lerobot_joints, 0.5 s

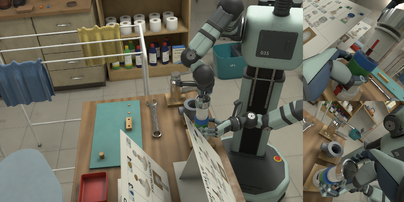R joints 133 -7 -29 89 -72 -77 -134, 405 -250 224, 0 0 -100, -100 4 0, 63, tips 13 1 104, 20 77 105, 5 77 105, -8 34 55. L joints 66 -3 49 81 -48 26 -22, 408 -244 90, -12 -99 -8, -99 12 -2, 51, tips 15 -8 105, 20 -72 107, 7 -71 105, -9 -37 47. Torso joints 741. Base. Camera 1326 -134 950, -74 -26 -62, -29 95 -6
{"right_j1.pos": 132.5, "right_j2.pos": -7.0, "right_j3.pos": -28.7, "right_j4.pos": 88.6, "right_j5.pos": -72.2, "right_j6.pos": -77.0, "right_j7.pos": -134.1, "right_grip.pos": 78, "right_thumb_x.pos": 12.7, "right_thumb_y.pos": 1.2, "right_thumb_z.pos": 104.4, "right_index_x.pos": 19.8, "right_index_y.pos": 76.7, "right_index_z.pos": 105.5, "right_middle_x.pos": 5.3, "right_middle_y.pos": 76.8, "right_middle_z.pos": 105.1, "right_ring_x.pos": -8.4, "right_ring_y.pos": 33.8, "right_ring_z.pos": 55.2, "left_j1.pos": 66.1, "left_j2.pos": -2.9, "left_j3.pos": 48.6, "left_j4.pos": 80.8, "left_j5.pos": -47.7, "left_j6.pos": 25.8, "left_j7.pos": -21.9, "left_grip.pos": 64, "left_thumb_x.pos": 15.0, "left_thumb_y.pos": -7.6, "left_thumb_z.pos": 104.5, "left_index_x.pos": 20.1, "left_index_y.pos": -72.1, "left_index_z.pos": 107.4, "left_middle_x.pos": 6.8, "left_middle_y.pos": -71.0, "left_middle_z.pos": 104.7, "left_ring_x.pos": -9.0, "left_ring_y.pos": -36.9, "left_ring_z.pos": 47.0, "t1.pos": 741.0, "forward.pos": 0.0, "left.pos": 0.0, "turn_left.pos": 0.0}

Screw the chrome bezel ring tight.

{"right_j1.pos": 131.9, "right_j2.pos": -8.0, "right_j3.pos": -29.3, "right_j4.pos": 87.8, "right_j5.pos": -72.8, "right_j6.pos": -77.4, "right_j7.pos": -135.6, "right_grip.pos": 67, "right_thumb_x.pos": 12.7, "right_thumb_y.pos": 6.4, "right_thumb_z.pos": 104.4, "right_index_x.pos": 19.8, "right_index_y.pos": 72.7, "right_index_z.pos": 105.5, "right_middle_x.pos": 5.3, "right_middle_y.pos": 71.7, "right_middle_z.pos": 105.1, "right_ring_x.pos": -8.4, "right_ring_y.pos": 33.8, "right_ring_z.pos": 55.3, "left_j1.pos": 65.6, "left_j2.pos": -3.0, "left_j3.pos": 48.7, "left_j4.pos": 79.6, "left_j5.pos": -46.3, "left_j6.pos": 25.2, "left_j7.pos": -20.4, "left_grip.pos": 46, "left_thumb_x.pos": 16.0, "left_thumb_y.pos": -47.5, "left_thumb_z.pos": 92.6, "left_index_x.pos": 18.4, "left_index_y.pos": -61.9, "left_index_z.pos": 107.0, "left_middle_x.pos": 4.4, "left_middle_y.pos": -49.1, "left_middle_z.pos": 99.2, "left_ring_x.pos": -8.8, "left_ring_y.pos": -36.8, "left_ring_z.pos": 47.1, "t1.pos": 740.4, "forward.pos": 0.1, "left.pos": 0.1, "turn_left.pos": 0.0}
